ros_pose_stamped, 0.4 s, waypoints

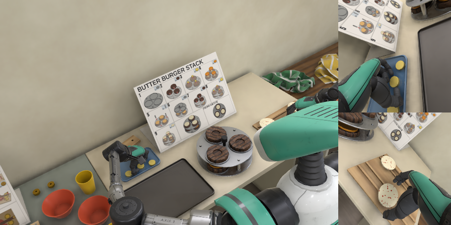R 436 -380 47, 0 0 -100, 91 42 0, 80, tips 15 -1 124, 23 94 126, 6 94 126, -10 40 66, -21 39 59. L 618 292 0, 1 0 -100, -57 82 0, 22, tips 17 -21 106, 17 -72 107, 6 -43 74, -10 -40 66, -21 -39 60. Base. Camera -290 501 1038, 71 -29 -64, -46 -88 -11
right_pose: {position: {x: 0.4358, y: -0.3803, z: 0.0471}, orientation: {x: 0.540, y: 0.841, z: -0.002, w: 0.001}}
right_gripper: {position: 0.0798}
right_thumb: {thumb_x: 0.0148, thumb_y: -0.0010, thumb_z: 0.1243}
right_index: {index_x: 0.0234, index_y: 0.0939, index_z: 0.1256}
right_middle: {middle_x: 0.0062, middle_y: 0.0938, middle_z: 0.1257}
right_ring: {ring_x: -0.0101, ring_y: 0.0403, ring_z: 0.0659}
right_little: {little_x: -0.0211, little_y: 0.0390, little_z: 0.0595}
left_pose: {position: {x: 0.6175, y: 0.2919, z: 0.0000}, orientation: {x: -0.299, y: 0.954, z: 0.001, w: 0.004}}
left_gripper: {position: 0.0221}
left_thumb: {thumb_x: 0.0170, thumb_y: -0.0208, thumb_z: 0.1060}
left_index: {index_x: 0.0170, index_y: -0.0723, index_z: 0.1074}
left_middle: {middle_x: 0.0061, middle_y: -0.0433, middle_z: 0.0743}
left_ring: {ring_x: -0.0098, ring_y: -0.0400, ring_z: 0.0662}
left_little: {little_x: -0.0212, little_y: -0.0389, little_z: 0.0597}
base: {forward: 0.0000, left: 0.0000, turn_left: 0.000}

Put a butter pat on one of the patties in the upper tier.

right_pose: {position: {x: 0.4356, y: -0.3797, z: 0.0474}, orientation: {x: 0.540, y: 0.841, z: -0.002, w: 0.001}}
right_gripper: {position: 0.0795}
right_thumb: {thumb_x: 0.0149, thumb_y: -0.0006, thumb_z: 0.1243}
right_index: {index_x: 0.0236, index_y: 0.0944, index_z: 0.1256}
right_middle: {middle_x: 0.0062, middle_y: 0.0934, middle_z: 0.1255}
right_ring: {ring_x: -0.0101, ring_y: 0.0404, ring_z: 0.0649}
right_little: {little_x: -0.0207, little_y: 0.0390, little_z: 0.0597}
left_pose: {position: {x: 0.6172, y: 0.2923, z: -0.0014}, orientation: {x: -0.299, y: 0.954, z: 0.002, w: 0.004}}
left_gripper: {position: 0.0145}
left_thumb: {thumb_x: 0.0170, thumb_y: -0.0258, thumb_z: 0.1060}
left_index: {index_x: 0.0169, index_y: -0.0673, index_z: 0.1074}
left_middle: {middle_x: 0.0058, middle_y: -0.0433, middle_z: 0.0745}
left_ring: {ring_x: -0.0100, ring_y: -0.0405, ring_z: 0.0661}
left_little: {little_x: -0.0210, little_y: -0.0389, little_z: 0.0598}
base: {forward: -0.0001, left: 0.0002, turn_left: 0.000}
